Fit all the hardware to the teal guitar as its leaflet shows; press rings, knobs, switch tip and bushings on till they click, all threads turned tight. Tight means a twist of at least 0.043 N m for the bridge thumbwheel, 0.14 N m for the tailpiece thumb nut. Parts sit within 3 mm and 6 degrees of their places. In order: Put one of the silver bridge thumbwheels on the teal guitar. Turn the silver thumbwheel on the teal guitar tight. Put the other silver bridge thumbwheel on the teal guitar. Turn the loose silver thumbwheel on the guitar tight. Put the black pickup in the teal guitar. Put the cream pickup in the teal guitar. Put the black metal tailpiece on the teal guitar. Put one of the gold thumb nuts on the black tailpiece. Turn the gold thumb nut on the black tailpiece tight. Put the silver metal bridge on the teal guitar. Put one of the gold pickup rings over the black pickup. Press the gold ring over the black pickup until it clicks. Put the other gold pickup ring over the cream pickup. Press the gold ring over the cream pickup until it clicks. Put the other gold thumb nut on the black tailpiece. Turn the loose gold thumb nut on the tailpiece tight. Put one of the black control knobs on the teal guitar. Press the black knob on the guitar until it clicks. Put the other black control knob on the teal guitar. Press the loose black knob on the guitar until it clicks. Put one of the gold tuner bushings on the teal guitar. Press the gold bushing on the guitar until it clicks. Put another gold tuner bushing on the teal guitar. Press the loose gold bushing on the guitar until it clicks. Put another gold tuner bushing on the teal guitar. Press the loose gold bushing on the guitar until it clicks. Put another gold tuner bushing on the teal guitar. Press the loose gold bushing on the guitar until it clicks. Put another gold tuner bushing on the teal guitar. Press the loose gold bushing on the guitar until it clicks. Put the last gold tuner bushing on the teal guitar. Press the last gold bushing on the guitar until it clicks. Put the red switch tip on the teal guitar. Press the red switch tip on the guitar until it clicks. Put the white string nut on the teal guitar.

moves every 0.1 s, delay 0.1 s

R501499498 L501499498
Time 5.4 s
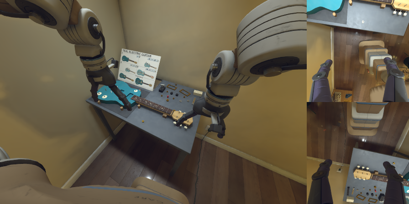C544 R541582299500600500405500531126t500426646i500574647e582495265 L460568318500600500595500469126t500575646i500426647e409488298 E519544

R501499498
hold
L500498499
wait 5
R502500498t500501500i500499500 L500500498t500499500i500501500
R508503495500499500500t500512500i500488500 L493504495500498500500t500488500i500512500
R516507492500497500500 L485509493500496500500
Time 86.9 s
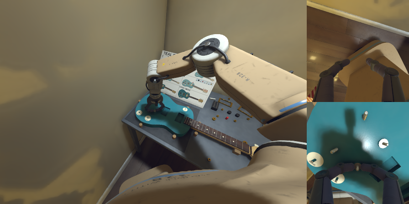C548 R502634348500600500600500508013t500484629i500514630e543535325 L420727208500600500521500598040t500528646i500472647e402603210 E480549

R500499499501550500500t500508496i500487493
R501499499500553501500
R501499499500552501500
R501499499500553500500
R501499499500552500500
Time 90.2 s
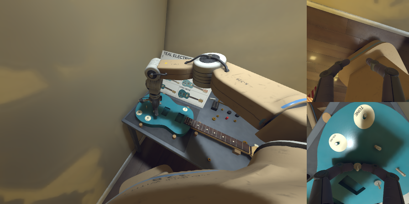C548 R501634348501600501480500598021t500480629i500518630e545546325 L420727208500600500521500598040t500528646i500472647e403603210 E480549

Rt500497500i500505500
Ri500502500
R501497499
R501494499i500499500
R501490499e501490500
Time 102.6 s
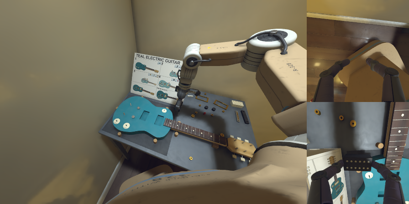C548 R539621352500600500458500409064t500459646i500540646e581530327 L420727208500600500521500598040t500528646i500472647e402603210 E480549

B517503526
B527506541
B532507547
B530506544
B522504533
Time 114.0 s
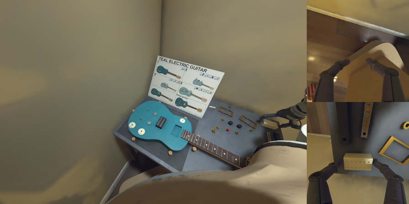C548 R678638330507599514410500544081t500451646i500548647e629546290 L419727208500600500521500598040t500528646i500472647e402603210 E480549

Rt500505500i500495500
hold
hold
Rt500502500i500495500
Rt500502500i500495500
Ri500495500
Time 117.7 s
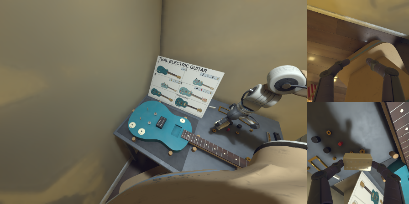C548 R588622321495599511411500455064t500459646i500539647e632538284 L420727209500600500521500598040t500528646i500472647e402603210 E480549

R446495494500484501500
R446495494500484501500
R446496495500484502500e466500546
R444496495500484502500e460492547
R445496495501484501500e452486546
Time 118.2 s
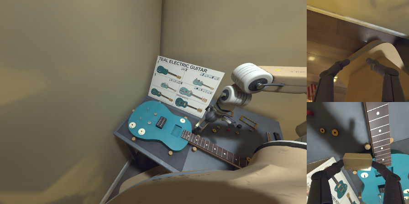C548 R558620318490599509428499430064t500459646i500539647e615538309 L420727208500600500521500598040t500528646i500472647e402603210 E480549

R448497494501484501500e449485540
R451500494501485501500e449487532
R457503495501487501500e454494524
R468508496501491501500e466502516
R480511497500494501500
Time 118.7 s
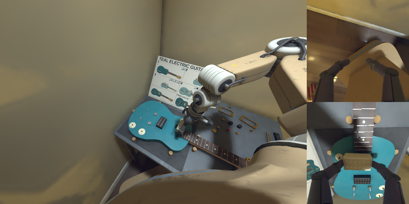C548 R535622316488599508448501415064t500459646i500539647e590534325 L420727208500600500521500598040t500528646i500472647e402603210 E480549

R491507498500497501500
hold
hold
hold
hold
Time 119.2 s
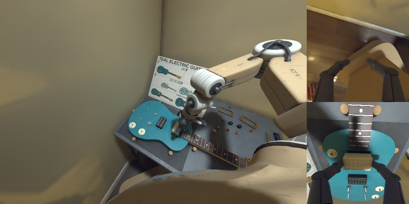C548 R532625315486599508450500413064t500459646i500539647e588536325 L420727208500600500521500598040t500528646i500472647e402603210 E480549

hold
hold
R502498499
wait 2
R500499500
hold
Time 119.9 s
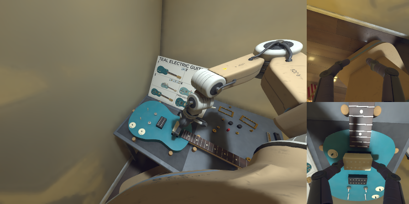C548 R533625316486599508450500413064t500459646i500539647e589536325 L420727208500600500521500598040t500528646i500472647e402603210 E480549

R499501498500500498500
R498503496499500496500
R498503497
R500502499
R501502499
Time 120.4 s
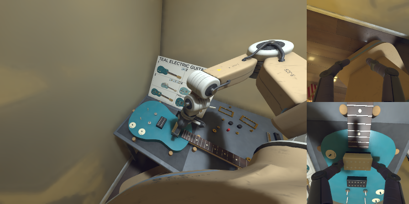C548 R532626315490599507450501413064t500459646i500539647e585536326 L420727208500600500521500598040t500528646i500472647e403603210 E480549

R501504499
R500506499
R500507499
R500505499
R500503499
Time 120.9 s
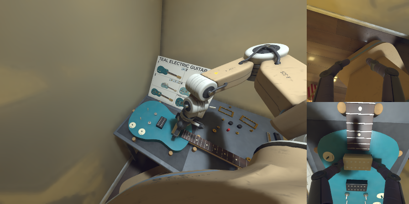C548 R532630315490599507450501413064t500459646i500539646e584539327 L420727208500600500521500598040t500528646i500472647e402603210 E480549

hold
hold
Rt500514498i500480497
Rt500505500i500493500
Rt500499500i500501500
Rt500497500i500503500
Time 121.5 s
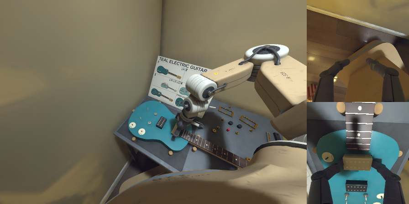C548 R532630315490599506450500413065t500457646i500539646e585539327 L420727208500600500521500598040t500528646i500472647e402603210 E480549

Rt500495500i500505500
Rt500494500i500508501
Rt500497500i500510501
Ri500510501
Rt500501500i500511501
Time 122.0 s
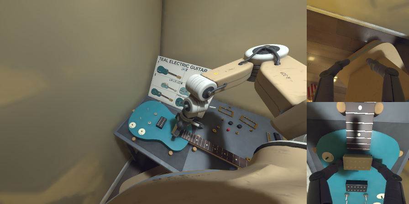C548 R532630315490599506450500413075t500452646i500543646e585539326 L420727208500600500521500598040t500528646i500472647e402603210 E480549

Ri500510501
Ri500510500
Ri500510500
hold
R501498498
R501495498
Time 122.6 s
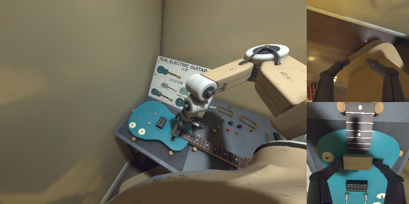C548 R532630315490599506450500413084t500452646i500552647e585539326 L420727208500600500521500598040t500528646i500472647e402603210 E480549

R500489499i500499500
R502484499t500506500i500495500
R510482499500503500500t500512500i500488500
R522484498499507499500t500509500i500488500e520483492
R537488498499511499500i500488500e534483486
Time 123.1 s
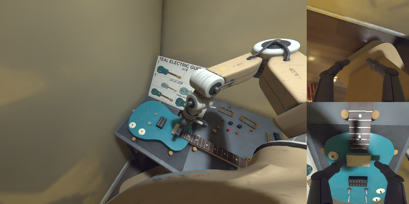C548 R537623315490599507446501416067t500462646i500545647e590533325 L420727208500600500521500598040t500528646i500472647e402603210 E480549

R548493497498514499500t500509500i500488500e548492477
R552497496498515500500t500511500i500488500e556501468
R554500496498515499500t500511500i500488500
R554501496498515499500t500505500i500488500
R552501496498516499500t500504500i500495500
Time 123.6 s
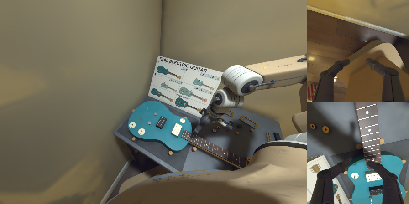C548 R564622313493600506425498433039t500473646i500528647e618534306 L420727208500600500521500598040t500528646i500472647e402603210 E480549

R552502495498516499500i500495500
R552502495498516498500t500505499i500495499
R553502495499516498500t500501500i500499500
R552501495499516499500i500499500
R552501494499516499500e514503454
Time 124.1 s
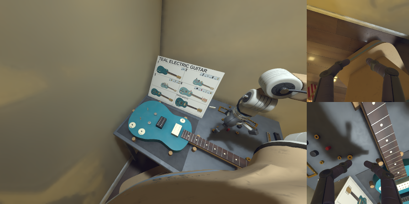C548 R592623311495600504409497458030t500477646i500523646e635541277 L420727208500600500521500598040t500528646i500472647e402603210 E480549

R552501494499516498500e509492462 Le502499500
R552500495499516498500e506486468
R552499495500517498500e503483473
R552499495500516498500e501480480
R552499494500516498500e500481485
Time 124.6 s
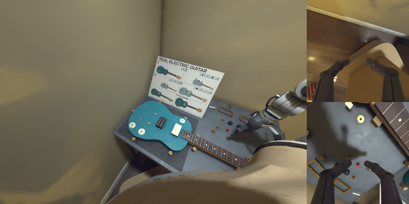C548 R621624309497600503401498488031t500476646i500523646e638534261 L420727209500600500521500598040t500528646i500472647e402603210 E480549

R553499494500516499500e499490490
R553499495500516499500e500496493
R552499494499516499500e500500499
R552499494499516499500
R551500495499515499500
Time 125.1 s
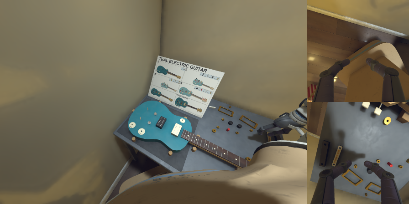C548 R649624306498600502402498518031t500476646i500523646e637531259 L420727209500600500521500598040t500528646i500472647e401603210 E480549

R550502495499514499500
R547504495499514499500
R540507496499512498500
R531510497499509498500
R520512498500506499500
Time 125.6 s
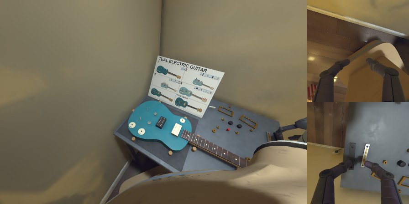C548 R672628305499600500408499539031t500476646i500523646e636534271 L419727209500600500521500598040t500528646i500472647e401603210 E480549

R510507498500503499500
hold
hold
hold
hold
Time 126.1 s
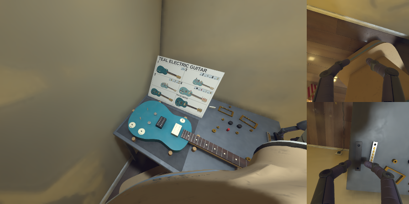C548 R675630304500600500409500542031t500476646i500523646e636536274 L419727209500600500521500598040t500528646i500472647e401603210 E480549

hold
R498498499
hold
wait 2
R499508500
R499517500
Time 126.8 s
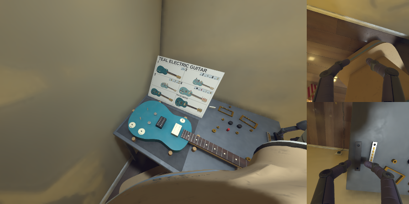C548 R675630304500600500409500542031t500476646i500523646e636536274 L419727209500600500521500598040t500528646i500472647e401603210 E480549

R499519500
R499517500
R499512499
R499506499
R499502499
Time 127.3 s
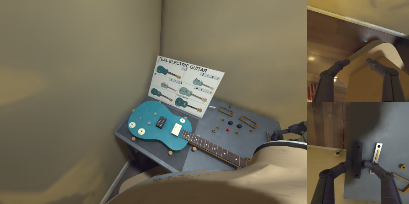C548 R675640305500600500409500542031t500476646i500523646e635539277 L419727208500600500521500598040t500528646i500472647e401603210 E480549

hold
hold
Rt500505500i500495500
hold
Rt500505500
Rt500505500i500495500
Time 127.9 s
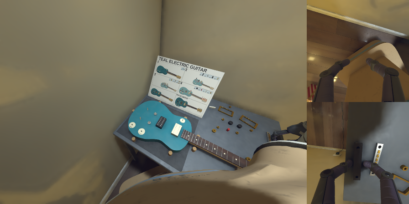C548 R675640305500600500409500542023t500480646i500520646e635540277 L419727209500600500521500598040t500528646i500472647e401603210 E480549

Rt500505500i500495500
Rt500505500
Rt500504498i500495498
Rt500511495i500483493
Rt500519491i500472486
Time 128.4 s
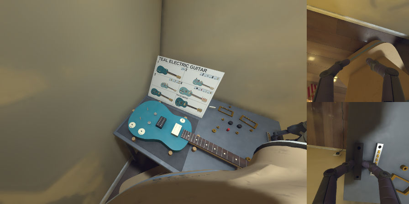C548 R675640305500600500409500542016t500484646i500517646e635539277 L419727209500600500521500598040t500528646i500472647e401603210 E480549

Rt500520490i500469484
Rt500521490
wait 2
R500496499
R500493499
R499489499
R497485499
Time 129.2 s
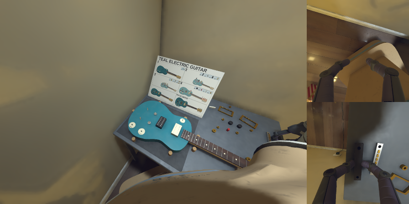C548 R675639305500600500409500542014t500485645i500516646e635539276 L419727208500600500521500598040t500528646i500472647e401603210 E480549

R489482500500496500500
R478481503500491500500
R463482506500484500500e504490477
R453485508500478500500e503492478
R448489510500475500500e502495484
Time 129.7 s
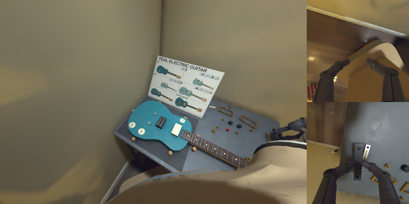C548 R663631307500600500403500525014t500485645i500516646e637534266 L419727209500600500521500598040t500528646i500472647e402603210 E480549

R447492510500475501500
R446493511500476501500
R446493510500476501500
R445494510500475501500
R445494510499475501500
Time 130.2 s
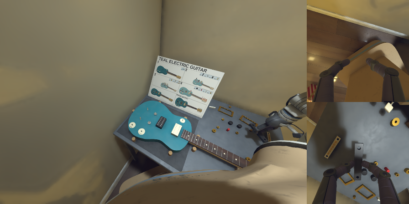C548 R635627312501600501402501479014t500485645i500516646e637532266 L419727209500600500521500598040t500528646i500472647e402603210 E480549

R446494510499476501500
R445495510500475501500
R447495510500476501500
R447494510500476501500
R446494510500475500500
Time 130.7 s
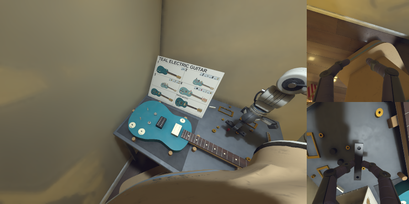C548 R606625318500600500421501438014t500485645i500516646e634536280 L420727209500600500521500598040t500528646i500472647e402603210 E480549

R446494509500475500500
R447494509500476501500
R447494509499476501500e472504545
R446494510500475500500e465497547 Le500500500
R446494511500475500500e460492546
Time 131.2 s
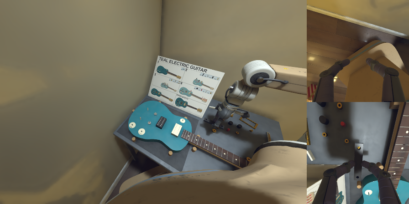C548 R577623324500600500458500409014t500485645i500516646e620540304 L420727208500600500521500598040t500528646i500472647e402603210 E480549

R447495509500476500500e458486541
R446494509500475500500e451480538
R447493510500476500500e448479532
R447493509500476501500e448477526
R447494510500475501500e446482521 Le501500501
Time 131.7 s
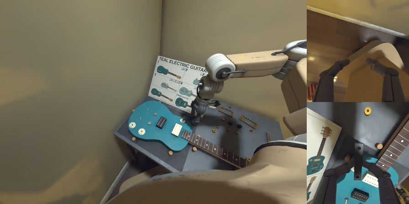C548 R549620329501600500503500400014t500485645i500516646e593530323 L420727208500600500521500598040t500528646i500472647e403603210 E480549

R448495510500476501500e447489515
R448495509500476500500e448495511
R446494510501475501500
R447495510501475501500
R447495510500476501500
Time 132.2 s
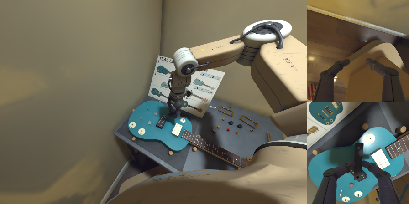C548 R520618335500600500547500412014t500485645i500516646e565525328 L420726208500600500521500598040t500528646i500472647e402602210 E480549

R448496509500476500500
R448498509501476501500
R452500509501477501500
R458503508501480501500
R468507507501485501500
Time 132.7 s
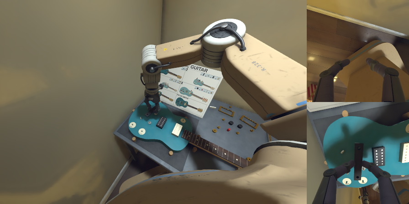C548 R493617340500600500580499440014t500485645i500516646e537526322 L420727208500600500521500598040t500528646i500472647e402602210 E480549

R479509505501490501500
R492506502
hold
hold
hold
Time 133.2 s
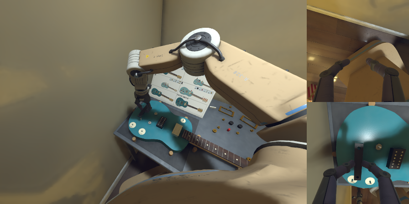C548 R485621342500600500587500450014t500485645i500516646e531529320 L420727208500600500521500598040t500528646i500472647e402602210 E480549

R501498500500499500500
hold
R501500499
R502502499499500500500
R502503500
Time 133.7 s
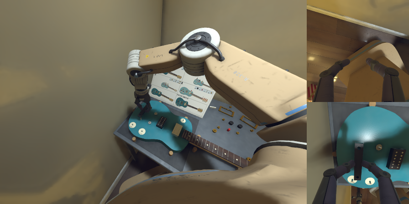C548 R485621342500600500587500451014t500485645i500516646e530530319 L420727208500600500521500598040t500528646i500472647e402602210 E480549

R502503500
R502503499500500499500
R502503499
R502505499
R502508499
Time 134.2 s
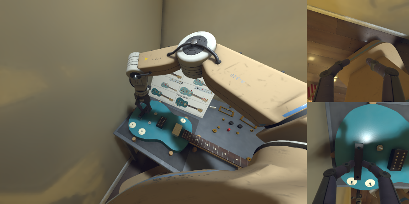C548 R485623342501600499587499451014t500485645i500516646e529532319 L420727208500600500521500598040t500528646i500472647e402602210 E480549

R501509499
R501510500
R501509499
R501506499
hold
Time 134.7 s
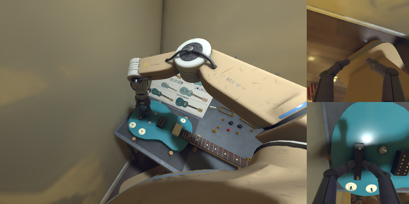C548 R485629342501600499587499451014t500486645i500516646e528535319 L420727208500600500521500598040t500528646i500472647e402602210 E480549

Rt500519491i500469483
hold
R501499499
hold
Rt500510496i500483493
Rt500499500i500499500
Rt500498500i500502500
Rt500496500i500504500
Rt500496500i500504500
